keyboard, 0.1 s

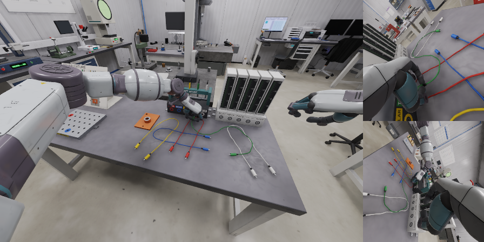R 431 271 337, 12 85 51, -85 -18 50, 9, tips 24 37 133, 26 79 135, 8 54 93. L 76 512 610, 4 98 18, -96 -1 26, 0, tips 24 -45 132, 29 -71 134, 8 -56 78. Base. Camera 535, 0 65 76, 100 0 0

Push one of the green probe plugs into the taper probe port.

L> thumb -1 4 2 index -1 -4 2
